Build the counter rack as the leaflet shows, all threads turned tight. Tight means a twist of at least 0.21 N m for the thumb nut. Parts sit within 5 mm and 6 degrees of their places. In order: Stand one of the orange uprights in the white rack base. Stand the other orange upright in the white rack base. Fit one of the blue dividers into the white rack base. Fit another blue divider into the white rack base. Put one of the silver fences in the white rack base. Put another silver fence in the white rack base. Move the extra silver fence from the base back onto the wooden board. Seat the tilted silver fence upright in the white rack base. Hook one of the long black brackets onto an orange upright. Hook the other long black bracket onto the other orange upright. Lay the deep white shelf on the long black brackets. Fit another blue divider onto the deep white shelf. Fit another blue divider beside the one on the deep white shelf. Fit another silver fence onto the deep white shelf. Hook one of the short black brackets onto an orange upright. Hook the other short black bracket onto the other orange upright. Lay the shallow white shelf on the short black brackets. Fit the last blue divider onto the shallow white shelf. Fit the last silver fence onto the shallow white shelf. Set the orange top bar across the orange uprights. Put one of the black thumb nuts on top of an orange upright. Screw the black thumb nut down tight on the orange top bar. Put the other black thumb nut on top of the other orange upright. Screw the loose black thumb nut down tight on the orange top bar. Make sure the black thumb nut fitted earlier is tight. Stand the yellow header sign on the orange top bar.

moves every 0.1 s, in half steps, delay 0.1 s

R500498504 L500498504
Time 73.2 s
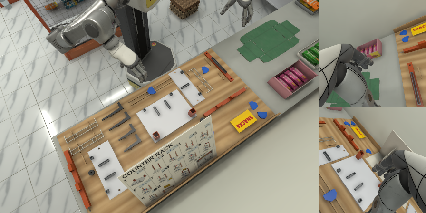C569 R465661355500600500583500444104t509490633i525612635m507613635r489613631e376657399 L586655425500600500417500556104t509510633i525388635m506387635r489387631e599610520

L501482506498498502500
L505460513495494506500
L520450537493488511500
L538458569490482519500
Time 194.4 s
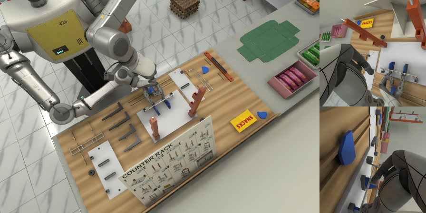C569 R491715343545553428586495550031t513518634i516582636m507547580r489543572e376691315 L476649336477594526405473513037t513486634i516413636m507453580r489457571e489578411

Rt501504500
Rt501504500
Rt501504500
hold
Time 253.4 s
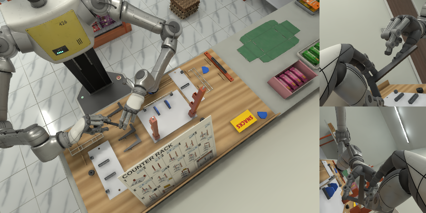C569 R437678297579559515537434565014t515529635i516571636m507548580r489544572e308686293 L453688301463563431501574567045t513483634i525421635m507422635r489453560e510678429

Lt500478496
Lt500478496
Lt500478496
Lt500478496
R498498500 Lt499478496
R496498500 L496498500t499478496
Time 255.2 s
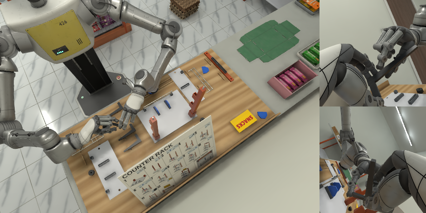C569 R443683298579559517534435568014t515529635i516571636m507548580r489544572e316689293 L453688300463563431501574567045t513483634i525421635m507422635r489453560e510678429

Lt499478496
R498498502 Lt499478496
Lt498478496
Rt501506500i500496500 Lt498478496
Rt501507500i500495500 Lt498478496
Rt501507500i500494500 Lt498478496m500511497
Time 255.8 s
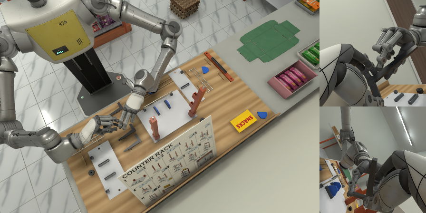C569 R444683298579559517534435568014t515529635i516571636m507548580r489544572e316689293 L453688300463563431501574567045t513483634i525421635m507422635r489453560e510678429

Rt501506500i501494500 Lt498478496
Rt501506500i501494500 Lt498478496
Rt501505500i501494500 Lt498478496
Rt501506500i500494500 Lt498478496i499509499
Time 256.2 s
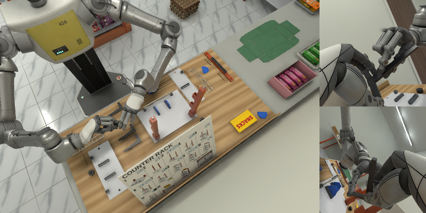C569 R444683298579559517534435568000t517539635i517563636m507547580r489544572e316689293 L453688300463563431501574567045t513483634i525421635m507423635r489453560e510678429

Rt500501500 Lt498478496
Rt501513495i502487495m500500498r500500498 Lt498478496
Rt503525489i505476488m500500496r500500497 Lt498478496
Rt505535482i507469482r500500497 Lt498478496
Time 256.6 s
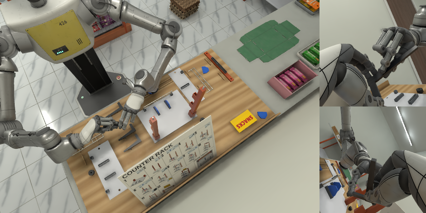C569 R444683298579559517534435568000t517540635i517559636m506547580r489544571e316689293 L453688300463563431501574567045t513483634i525421635m507423635r489453560e510678429

Rt504534483m500500497r500500497 Lt498478496
Rt504533484i507468483m500500497r500500497 Lt498478496
Rt504533484m500500497r500500497 Lt498478496
Rt504533484m500500497r500500497 Lt498478496
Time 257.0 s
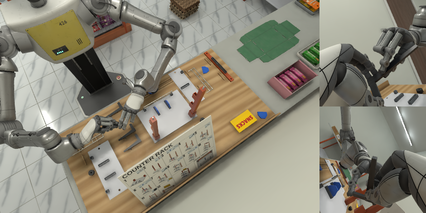C569 R444683298579559517534435568000t517543634i518558635m507548575r489544567e316689293 L453688300463563431501574567045t513483634i525421635m507422635r489453560e510678429

Rt504533484m500500497r500501497 Lt498478496
Rt504533484m500500497r500501497 Lt498478496
Rt504533484i507468482m500500497r500501497 Lt499489498i500505499m500506498
Rt504533484m500500497 Lt500499500i500501500m500501500
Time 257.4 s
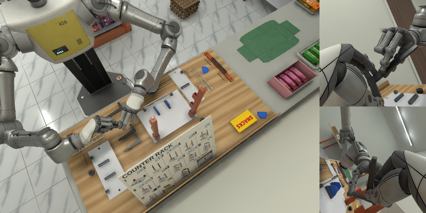C569 R444683298579559517534435568000t517543634i518558636m507548572r489544563e316689293 L453688300463563431501574567045t513483634i525421635m507422635r489453560e510678429

Rt504533484m500500497r500501498 Lt500501500i500499500m500499500
Rt504533484m500501498
Rt504533484r500502499 Lt500500499i500499500m500499500
Rt504533484 Lt500501500i500499500m500499500
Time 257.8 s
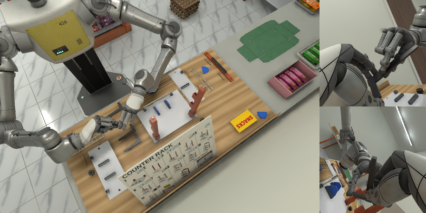C569 R444683298579559517534435568000t517543634i518558635m507548568r489545561e316689293 L453688300463563431501574567049t513485634i525420635m507421636r489453560e510678429

Rt504533484 Lt499504500i500495500m500495500
Rt504533484 Lt499504500i500493500m500491500r500502505
Rt504533484 Lt500502500m500493500
Rt504533484 Lt500499500r500501506
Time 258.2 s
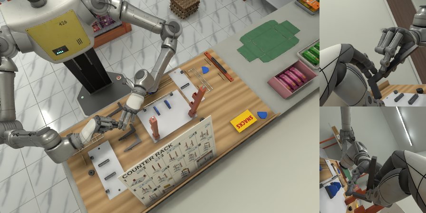C569 R444683298579559517534435568000t517543634i518558635m507549568r489547560e316689293 L453688300463563431501574567057t512488634i526415636m507416636r489454561e510678429

Rt504533484 Lt500497500r500501506
Rt504533484 Lr500501505
Rt504533484 Lr500501504
Rt504533484 Lt500499500
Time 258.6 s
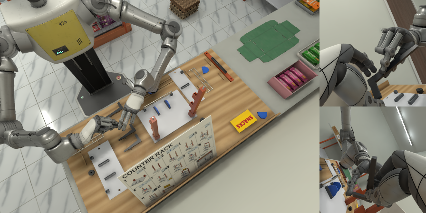C569 R444683298579559517534435568000t517543634i518558635m507549568r489547560e316689293 L453688300463563431501574567058t512487634i526413635m507412636r489456569e510678429

Rt503533484
Rt503533484 L503492508502500500500
Rt503533484 L509478523506498501500
Rt503533484 L513468544514496504500
